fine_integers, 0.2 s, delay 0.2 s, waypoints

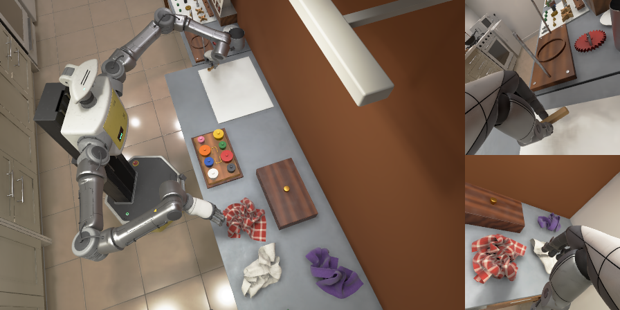R 577 -456 1117, 0 0 -100, 97 -26 0, 104, tips 9 -10 133, 25 112 135, 7 113 135, -11 113 131. L 550 531 913, 0 0 -100, 68 -73 0, 0, tips 17 -39 134, 17 -62 136, 7 -47 74, -11 -43 66. Base. Camera 723 -833 2366, -3 46 -89, 100 1 -3
57688,-45631,111664,24920,19117,-41,10370,876,-995,13308,2488,11225,13492,650,11268,13534,-1138,11308,13134,54962,53070,91313,-29204,-11548,-6,0,1672,-3936,13400,1722,-6207,13558,689,-4721,7436,-1068,-4329,6583,0,0,0

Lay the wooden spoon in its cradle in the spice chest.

57675,-45743,111617,24873,19173,-35,10370,877,-993,13308,2491,11221,13493,655,11266,13535,-1140,11305,13136,55299,45219,95098,-28248,-13786,-27,0,1755,-4707,13134,1914,-5354,13233,693,-4728,7021,-1068,-4379,6338,-6,3,7
